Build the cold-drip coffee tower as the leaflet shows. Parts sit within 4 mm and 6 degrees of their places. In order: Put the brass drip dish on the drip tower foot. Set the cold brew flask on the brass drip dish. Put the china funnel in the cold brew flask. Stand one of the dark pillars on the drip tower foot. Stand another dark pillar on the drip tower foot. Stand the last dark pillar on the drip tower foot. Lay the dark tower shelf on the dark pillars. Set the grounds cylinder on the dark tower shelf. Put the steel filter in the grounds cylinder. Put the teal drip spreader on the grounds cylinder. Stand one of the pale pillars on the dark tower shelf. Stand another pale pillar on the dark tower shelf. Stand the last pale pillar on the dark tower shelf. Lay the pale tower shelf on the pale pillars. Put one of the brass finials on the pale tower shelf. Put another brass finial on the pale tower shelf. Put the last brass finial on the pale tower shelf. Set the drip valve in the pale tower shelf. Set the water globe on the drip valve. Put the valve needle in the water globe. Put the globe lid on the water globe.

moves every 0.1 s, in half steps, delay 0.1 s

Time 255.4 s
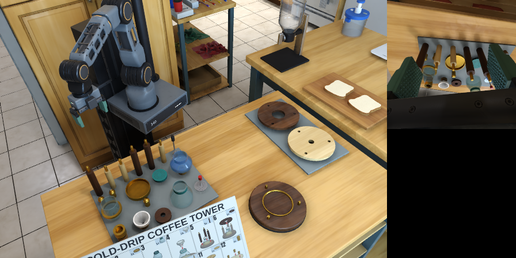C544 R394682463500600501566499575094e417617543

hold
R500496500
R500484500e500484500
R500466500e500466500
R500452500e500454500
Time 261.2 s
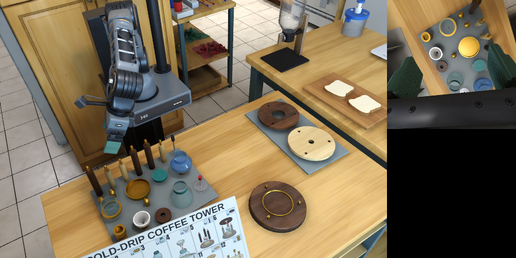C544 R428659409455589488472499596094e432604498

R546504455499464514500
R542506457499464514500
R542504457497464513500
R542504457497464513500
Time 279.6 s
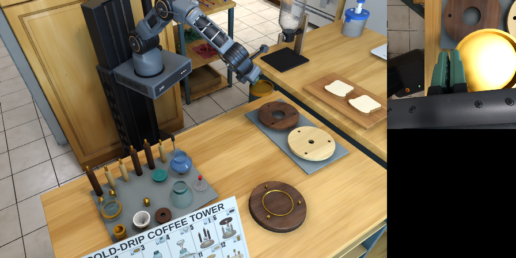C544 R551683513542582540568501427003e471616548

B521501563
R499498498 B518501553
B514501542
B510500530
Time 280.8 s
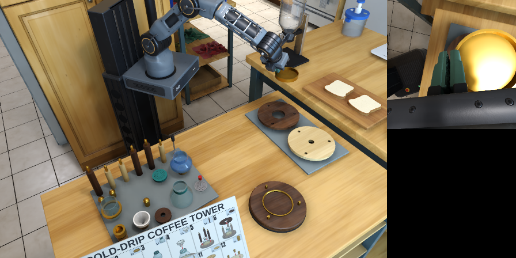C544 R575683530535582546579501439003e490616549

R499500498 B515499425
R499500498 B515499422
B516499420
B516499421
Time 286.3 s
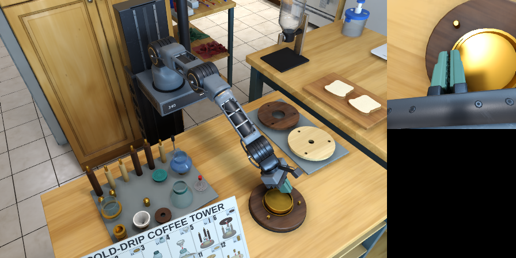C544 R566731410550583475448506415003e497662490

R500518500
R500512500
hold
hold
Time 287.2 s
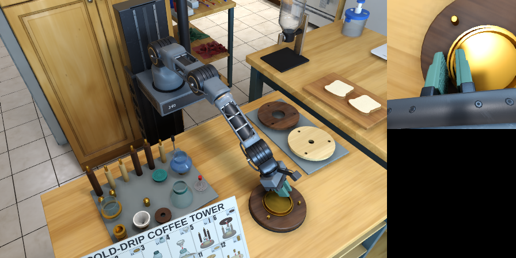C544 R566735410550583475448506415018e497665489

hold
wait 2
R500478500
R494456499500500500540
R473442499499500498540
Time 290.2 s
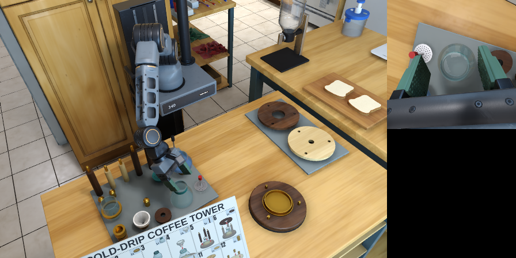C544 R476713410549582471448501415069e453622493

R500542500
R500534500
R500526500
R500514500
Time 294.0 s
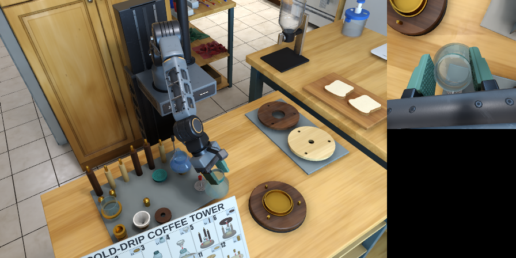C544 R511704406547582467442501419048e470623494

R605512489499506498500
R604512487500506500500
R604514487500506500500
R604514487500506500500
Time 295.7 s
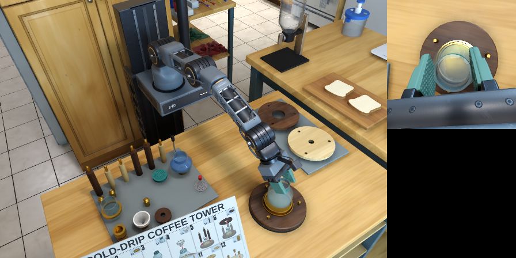C544 R561712400543582463434501425048e495655489

R498524501
R500522500
R500520500
R500514500
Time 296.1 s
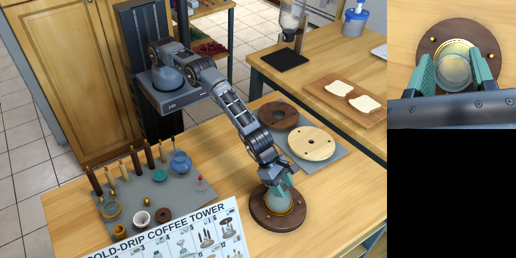C544 R560717401543582462434500425048e495656489

hold
hold
R500508500500500500514
hold
hold
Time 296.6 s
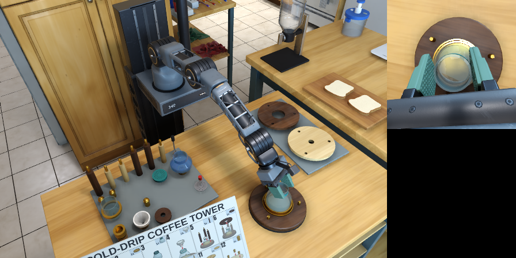C544 R560718400543581462434500425048e496657489

hold
hold
hold
hold
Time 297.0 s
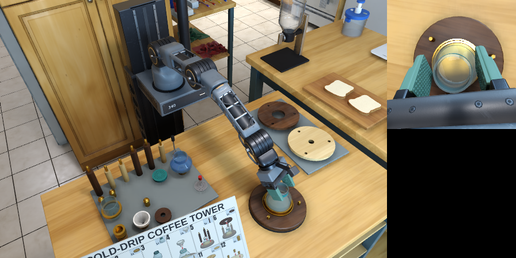C544 R560719400543582462434500425062e496658489

hold
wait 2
R500476500
R498452501
R494426499
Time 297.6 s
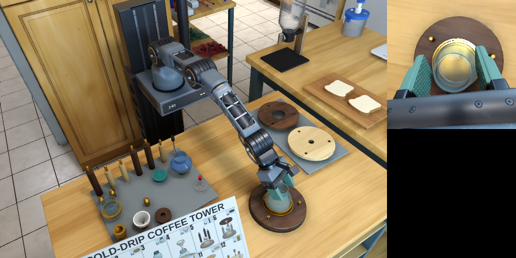C544 R560718400543582462434500425062e495657489

R486420499500500500506
R471426496500502500500
R451444494
R429468489500502500500
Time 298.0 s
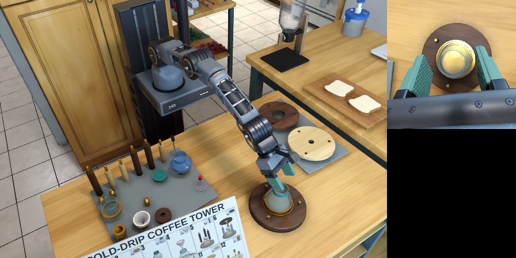C544 R558703400543581461434500425062e493646491

R413486486500504500500
R399498485
R395506486501504502500
R392510485501504502500
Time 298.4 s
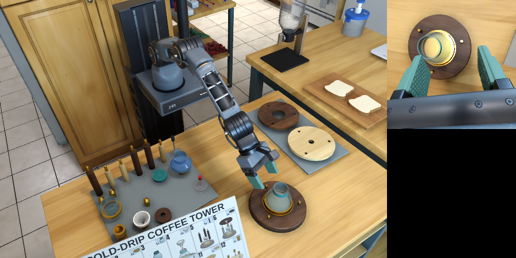C544 R541699398543581460432500427068e485635491

R394510484500506500500
R391508484500506500500
R389508485
R391510484501504502500
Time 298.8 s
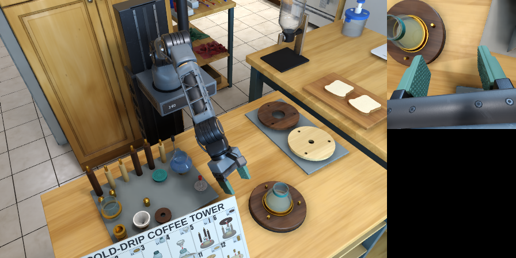C544 R518700395541581459429500429068e474630491

R392510485
R392510485500504500500
R392508485500506500500
R392508485
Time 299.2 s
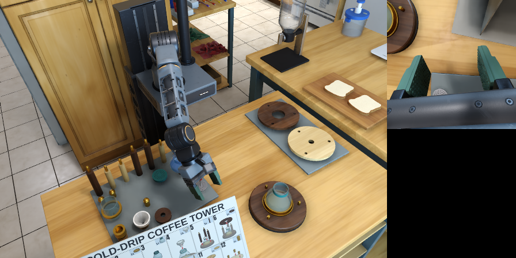C544 R496702392540581458428500431068e464628489

R392510485503504500500
R392510485501506502500
R392508485500506500500
R393508487500504500500
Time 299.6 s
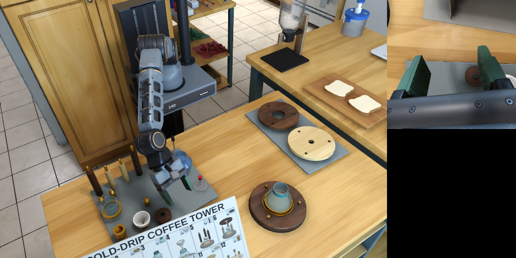C544 R473704389538582457425500434068e454630488

R395512486500504500500
R403522487501504502500
R419532489501504502500
R440550493500504500500
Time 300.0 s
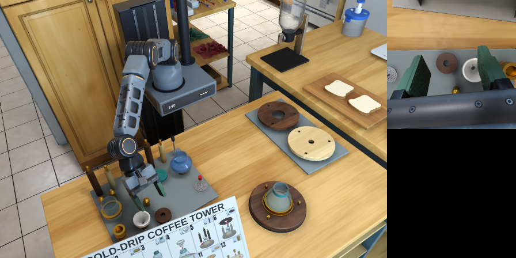C544 R452707386537582456423501436068e445635485

R459562495
R479560497500502500500
R493548498
R500528500
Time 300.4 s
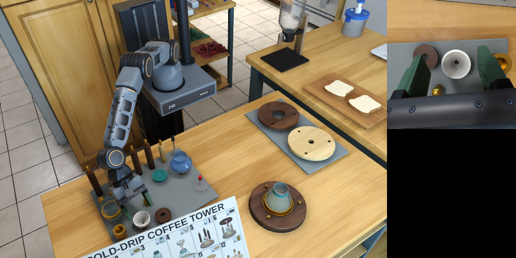C544 R442718385537582456422501437068e440643483

hold
hold
hold
R500514500
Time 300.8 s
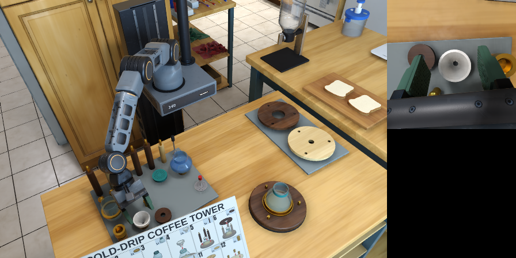C544 R442722385536582456422501438068e440645482

R502530499
R502542499
R502540499
R500536500
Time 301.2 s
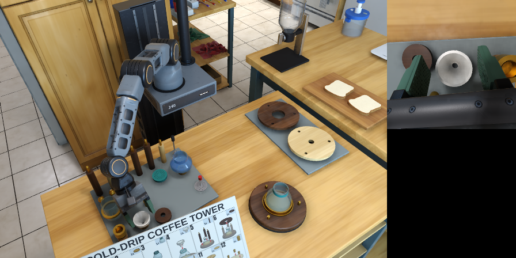C544 R442728384536582456422501437068e439649481

R500526500
R500516503
hold
hold
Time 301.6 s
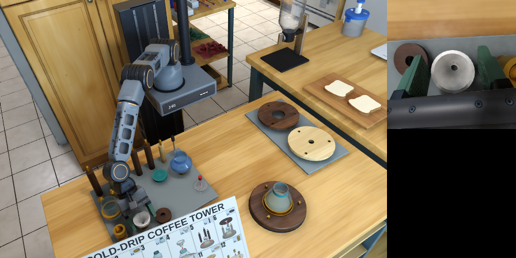C544 R442733385536582456422501437068e439652480

R499498498500502500460
R500500497500502500460
R502500499500500500460
hold
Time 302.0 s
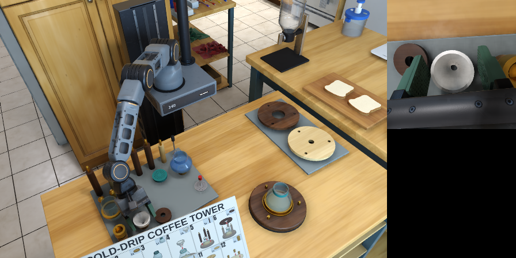C544 R442732384536582455421501438068e439652480

hold
hold
R500498500500500500460
R500498500500500500490
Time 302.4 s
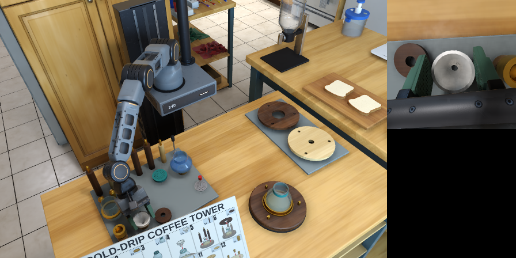C544 R442733385536582456422501438057e439652480

R500500500500500500490
R500500500500500500490
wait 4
R500476500
R501448502
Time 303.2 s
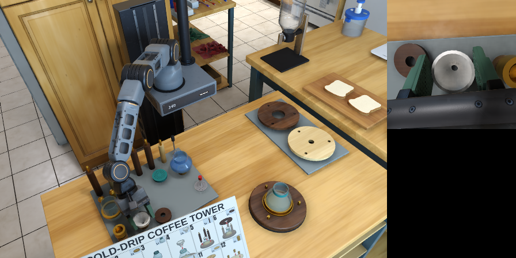C544 R442732385536582456422501438057e439652480

R507422502
R518414503
R531416503
R546428506500498500500
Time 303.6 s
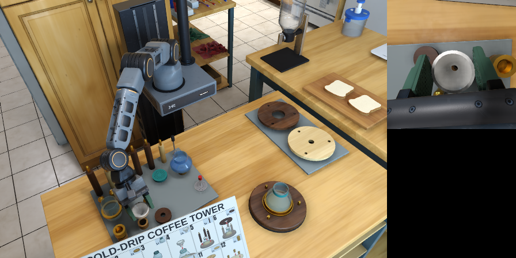C544 R445716385536582455422501438057e441643483

R562442509
R574456509500496500500
R590468511500496500500
R601480512500496500500
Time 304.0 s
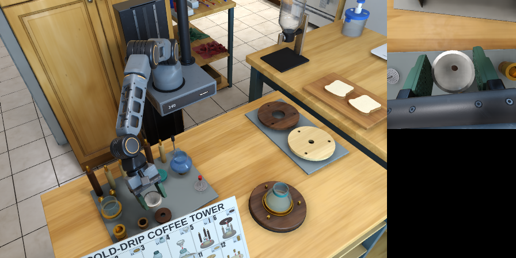C544 R458705387537582456423501436057e447633486

R611488515500496500500
R614492515500494500500
R614490515500494500500
R614490515500494500500
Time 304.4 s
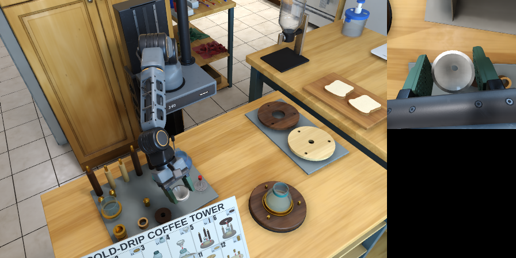C544 R481703390538582457425500434057e457629488

R614492515
R612492514500496500500
R614492515500494500500
R614492515500494500500
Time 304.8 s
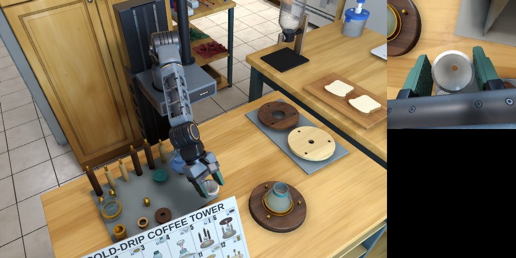C544 R501701392539582458427500432057e467628490

R614492515500496500500
R614490515502496499500
R615490517502494499500
R614492515499494498500
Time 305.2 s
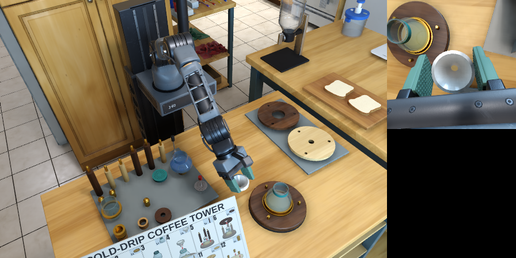C544 R525699395540582460429500429057e478632491

R614492515499496498500
R611494515500496500500
R600502514500496500500
R581516511500496500500
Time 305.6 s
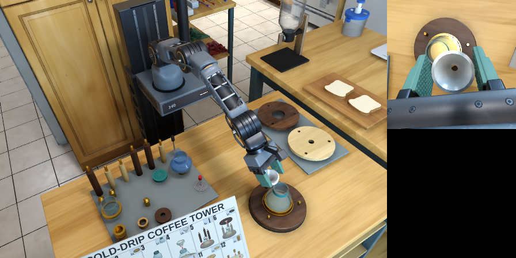C544 R551698399542583462432500427057e489641491

R550530508
R523536502499498498500
R506524501
hold
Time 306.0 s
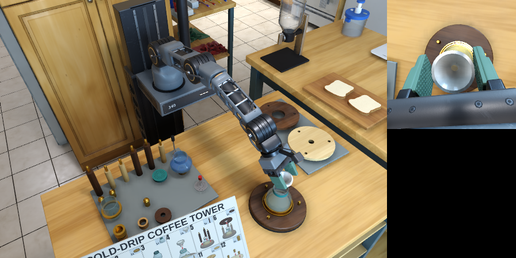C544 R560703400542582462433500426057e495652490

hold
hold
R499500498
hold
R498506501
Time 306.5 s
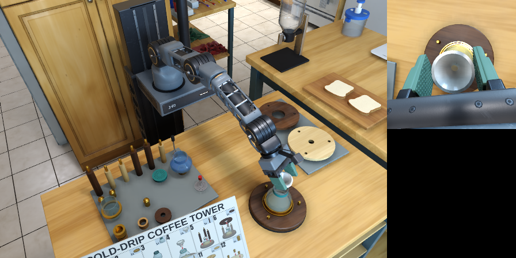C544 R561704400543582462433500425057e495652490

R497516503501500502500
R497522503
R498524501
R498526501
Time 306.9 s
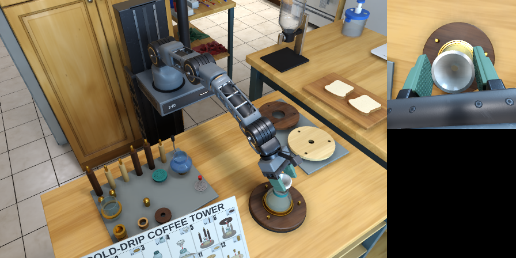C544 R560706400542583463433500425057e495653490

R498532501
R500532500
R500528500
R500516500
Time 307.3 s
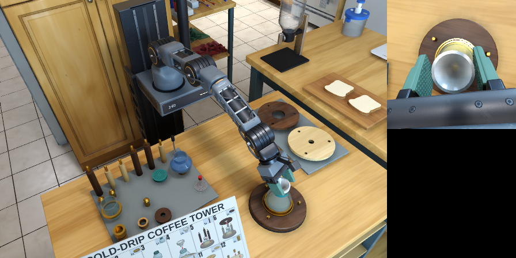C544 R560713400542583463433500425057e495655489

hold
R500502500
hold
hold
R500502500502500499512
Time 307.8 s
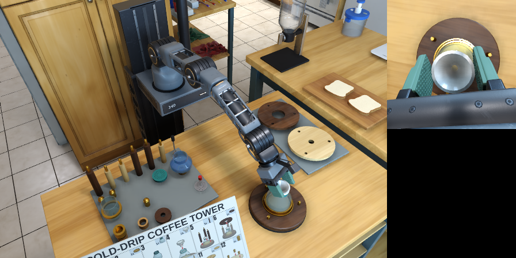C544 R560715400542582463433500425057e495656489

hold
hold
hold
hold
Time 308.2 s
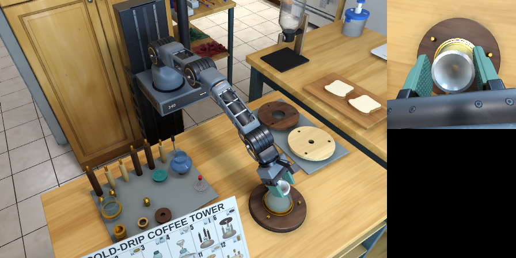C544 R560715400543582463433501425059e495656489

hold
hold
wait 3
R500474500
R494450499500500500476
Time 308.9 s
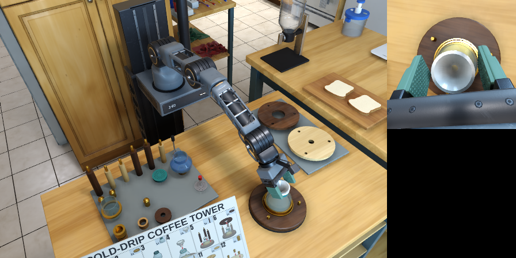C544 R560715400543582463433501425069e495657489

R476438502
R451446504499500498500
R420462507496500495500
R397480510496500495500
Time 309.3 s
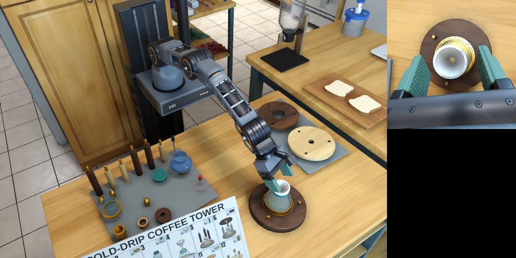C544 R557706401543582463433501425069e492645491

R385492512496500495500
R385496512496500495500
R385496512496500495500
R387494513495500497500
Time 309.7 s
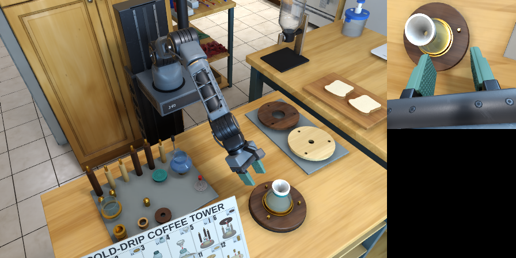C544 R536702403546579460433501425050e480628494

R387494513495500497500
R385494512496498495500
R387494511496498495500
R385494512496500495500
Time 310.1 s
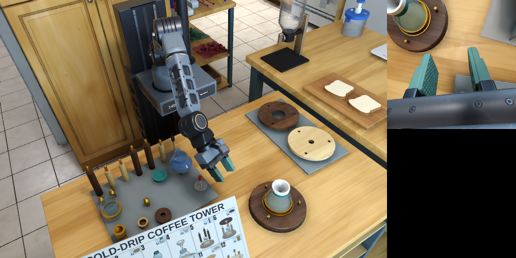C544 R512700406549576457433501426045e468619497

R387494513496500495500
R387494513496500495500
R385494512495500497500
R385494512495500497500
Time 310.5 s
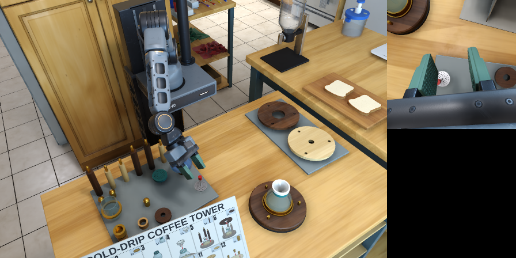C544 R489699408552573455434501425045e457614500

R388494512496500495500
R388494512496500495500
R387494513496500495500
R387494513496500495500
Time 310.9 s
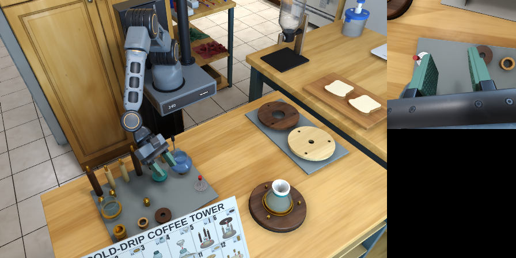C544 R462698411555569452434501425045e446613502

R388494512496500495500
R387494511496500495500
R385492512495500494500
R385494515495500494500
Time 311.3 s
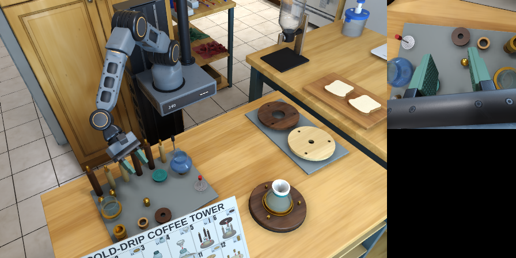C544 R439696414557565450434501425045e435615503

R387494513496500495500
R388494512496500495500
R391494512495500497500
R395494511495500497500
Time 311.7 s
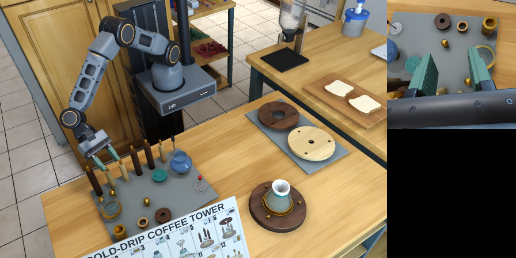C544 R415695416560561448434501425045e423620503

R415494510496500495500
R441496507
R470498504
hold
